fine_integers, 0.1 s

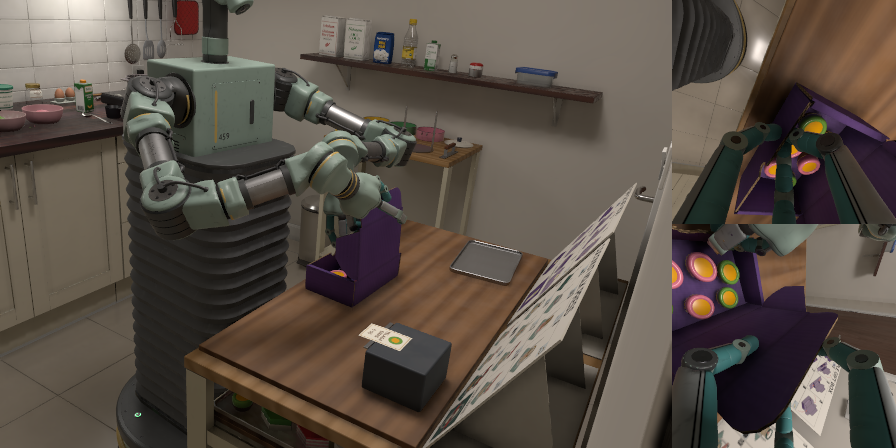R 565 -9 1028, 13 83 -55, 53 41 74, 63, tips 0 -41 147, 32 22 147, -34 19 147. L 431 51 884, 17 1 -98, 46 88 9, 0, tips 0 6 146, 9 -6 146, -6 -3 146. Base. Camera 1152 -1024 1454, -54 76 -37, 80 60 8
56461,-936,102754,-8207,-25072,-14015,6290,0,-4093,14716,3203,2159,14656,-3360,1939,14665,43140,5107,88395,7224,28832,717,0,0,589,14592,895,-584,14570,-595,-345,14586,0,0,0

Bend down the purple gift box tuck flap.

55940,-1002,102845,-7742,-26639,-15490,6189,0,-3848,14614,3422,1882,14669,-3355,1949,14654,43156,5129,88436,7223,28832,724,32,0,-404,13995,-388,221,13774,703,353,13689,1,-2,-2
